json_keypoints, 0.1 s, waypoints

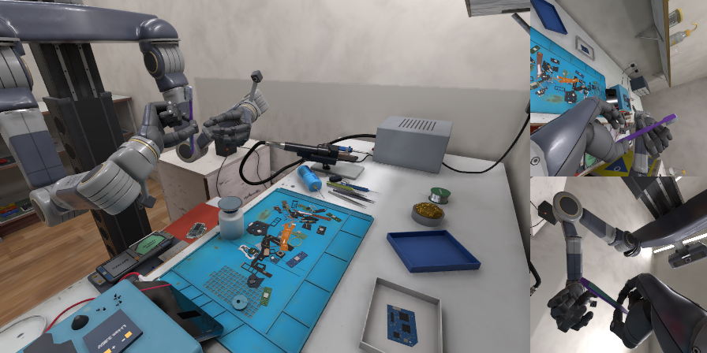R 427 16 1017, 33 93 17, -91 26 34, 0, tips 17 35 106, 20 56 107, 7 45 63, -10 43 56, -22 42 51. L 431 62 981, -30 -95 5, -88 30 36, 26, tips 15 -26 124, 24 -68 125, 6 -67 125, -10 -40 66, -22 -39 60. Base. Camera 881 -358 1149, -52 73 -45, 82 57 -4
{"right": {"points": [387.5, -95.8, 996.7, 436.3, 13.0, 1013.6, 417.9, 18.3, 1020.5], "thumb": [17.5, 35.1, 105.7], "index": [19.7, 55.5, 107.5], "middle": [6.6, 45.4, 62.6], "ring": [-9.9, 43.1, 55.8], "little": [-22.0, 42.1, 50.8]}, "left": {"points": [467.8, 175.8, 974.2, 411.0, 68.6, 988.8, 452.0, 54.6, 972.3], "thumb": [15.1, -26.0, 124.1], "index": [23.9, -67.8, 125.5], "middle": [6.1, -67.0, 125.1], "ring": [-10.1, -40.2, 66.1], "little": [-21.6, -38.7, 59.6]}, "base": [0.0, 0.0, 0.000]}

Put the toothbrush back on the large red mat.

{"right": {"points": [387.0, -95.8, 995.8, 436.1, 12.9, 1012.8, 417.5, 18.2, 1019.7], "thumb": [18.1, 42.3, 102.2], "index": [20.6, 47.7, 102.8], "middle": [6.7, 45.0, 62.8], "ring": [-10.3, 42.5, 56.0], "little": [-21.4, 41.7, 51.1]}, "left": {"points": [470.2, 179.7, 975.1, 413.0, 72.6, 988.9, 454.3, 58.5, 972.2], "thumb": [14.3, -26.1, 123.8], "index": [23.9, -67.4, 125.3], "middle": [6.0, -67.3, 125.1], "ring": [-10.1, -40.3, 66.3], "little": [-21.4, -38.7, 59.6]}, "base": [0.1, 0.1, -0.001]}
